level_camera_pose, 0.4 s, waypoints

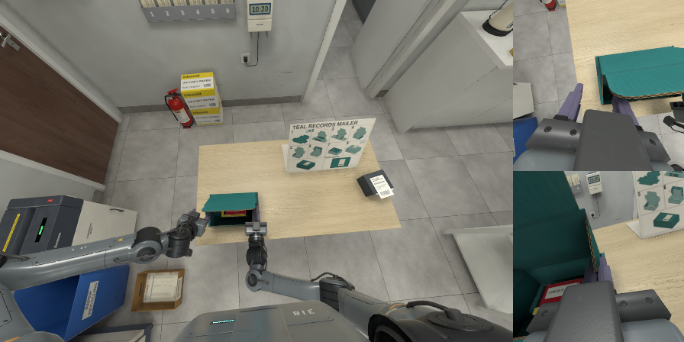R -3 826 127, -1 23 97, 100 3 1, 6. L -235 742 87, 2 87 49, 97 12 -24, 56. Base. Camera 1745, 0 93 36, 100 0 0
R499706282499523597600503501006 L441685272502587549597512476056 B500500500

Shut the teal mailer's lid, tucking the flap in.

R499706282499523597600503501000 L434680277503592539557530423056
